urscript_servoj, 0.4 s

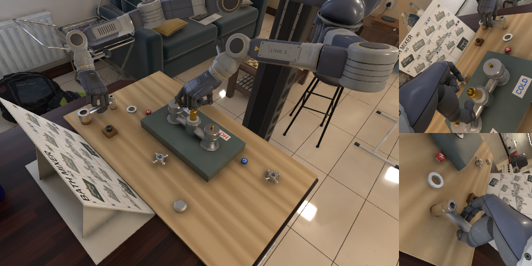R joints 36 76 -80 23 116 -80 -115, 640 -331 52, 26 1 -96, -1 100 1, 24, tips 15 27 124, 24 67 125, 6 66 125, -10 40 66, -21 39 60. L joints 28 103 -98 107 67 -55 61, 469 3 170, 1 -1 -100, -87 50 -1, 29, tips 16 -17 107, 16 -77 107, 6 -43 74, -10 -40 66, -21 -39 59. Torso joints 650. Base. Camera 938 414 713, -53 -43 -73, -68 72 7
servoj([0.6307, 1.3345, -1.3972, 0.4086, 2.0245, -1.3887, -2.0152]) # right
rq_move(191) # right
set_thumb([0.015, 0.027, 0.124]) # right
set_index([0.024, 0.067, 0.125]) # right
set_middle([0.006, 0.066, 0.125]) # right
set_ring([-0.010, 0.040, 0.066]) # right
set_little([-0.021, 0.039, 0.060]) # right
servoj([0.4931, 1.8012, -1.7162, 1.8761, 1.1747, -0.9660, 1.0657]) # left
rq_move(179) # left
set_thumb([0.016, -0.017, 0.107]) # left
set_index([0.016, -0.077, 0.107]) # left
set_middle([0.006, -0.043, 0.074]) # left
set_ring([-0.010, -0.040, 0.066]) # left
set_little([-0.021, -0.039, 0.059]) # left
set_torso([0.650])
set_base([0.000, 0.000, 0.0000])

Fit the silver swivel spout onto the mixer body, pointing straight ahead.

rq_move(244) # right
set_thumb([0.017, 0.047, 0.117]) # right
set_index([0.022, 0.055, 0.122]) # right
set_middle([0.006, 0.055, 0.121]) # right
set_ring([-0.010, 0.040, 0.064]) # right
set_little([-0.021, 0.039, 0.058]) # right
set_thumb([0.016, -0.017, 0.106]) # left
set_ring([-0.010, -0.040, 0.065]) # left
set_base([0.000, 0.000, -0.0003])
